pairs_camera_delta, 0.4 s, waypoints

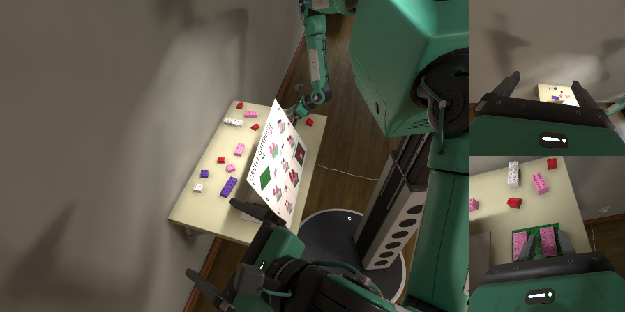R 255 -197 1507, -60 32 74, 36 -72 59, 47. L -26 125 466, -67 -21 72, 53 -81 25, 110. Base. Camera 1065, -8 -66 -75

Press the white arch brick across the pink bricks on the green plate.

R: position x=-156 y=-20 z=-8 rotation rx=-4.8 ry=+8.6 rz=-5.1 | L: position x=+0 y=+0 z=+0 | base forward=+0 left=+0 turn_left=+0.0
